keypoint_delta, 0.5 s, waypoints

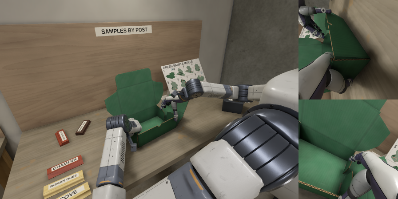R 87 430 713, -21 98 0, -53 -12 84, 96, tips 15 -18 121, 21 107 124, 5 115 121, -12 113 119, -28 106 101. L -119 488 603, -38 82 43, -77 -2 -64, 5, tips 12 -36 123, 21 -56 124, 5 -57 124, -12 -57 121, -28 -61 109. Base. Camera 508, -2 43 90, 100 5 0

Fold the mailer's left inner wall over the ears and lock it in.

R496508504504498496504502496t500512504i500494502m499498500r500492503l501497502 L497533498505495513497495505t505485495i499502499m500501500r500501499l500501500 B500500500
